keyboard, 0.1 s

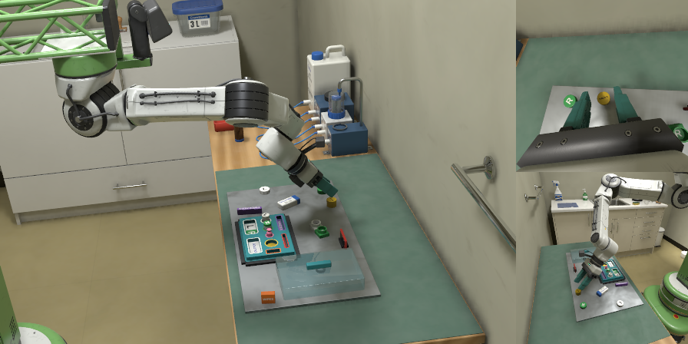R 131 987 1716, 64 73 23, 33 0 -94, 43. Base. Camera 1861, -3 47 88, 100 7 0

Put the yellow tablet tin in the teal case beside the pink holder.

> d1 f1 w1
